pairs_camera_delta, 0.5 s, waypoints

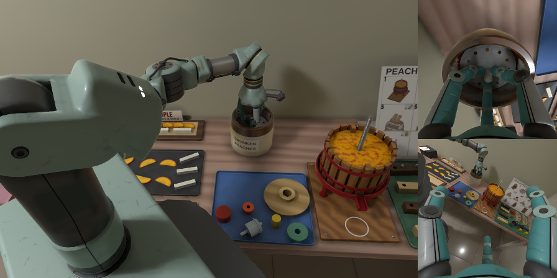R 330 193 331, -10 -41 91, 100 -4 9, 142, tips 0 -82 147, 71 41 147, -71 41 147. L 149 -64 1087, 8 72 69, 18 67 -72, 12, tips 0 15 146, 11 -6 146, -12 -7 146. Base. Camera 1606, -7 -72 -70

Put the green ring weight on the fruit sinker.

R: position x=+0 y=+0 z=+0 rotation rx=+0.0 ry=+0.1 rz=+0.0 | L: position x=-1 y=+0 z=+1 grip=+30 thumb thumb_x=+0 thumb_y=+14 thumb_z=+0 index index_x=+14 index_y=-8 index_z=+0 middle middle_x=-13 middle_y=-7 middle_z=+0 | base forward=+1 left=+0 turn_left=+0.0
